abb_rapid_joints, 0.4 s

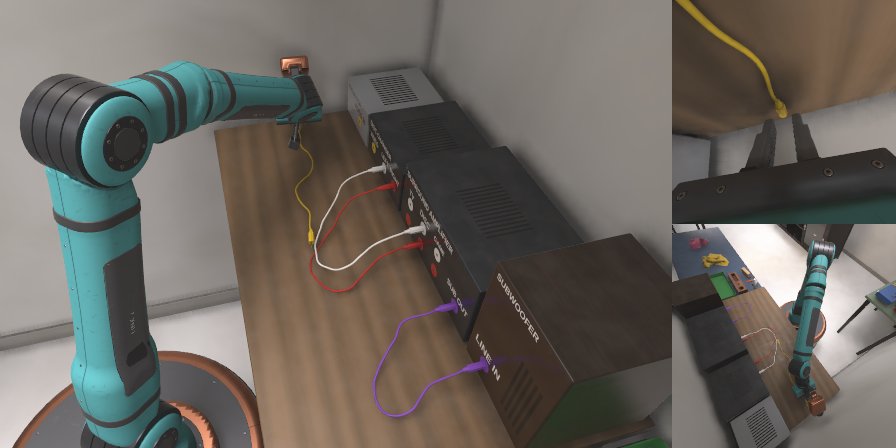R joints -62 11 109 49 32 -71, 350 739 814, -9 68 -73, -99 -13 0, 22. Camera 435 -369 1580, 1 69 -72, 100 -2 0
MoveAbsJ [-62.3,11.4,108.5,48.9,31.5,-71.2], vmax, fine, tool0;
g_MoveTo 21.6;

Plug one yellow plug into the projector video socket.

MoveAbsJ [-62.4,12.4,109.5,51.6,30.2,-74.2], vmax, fine, tool0;
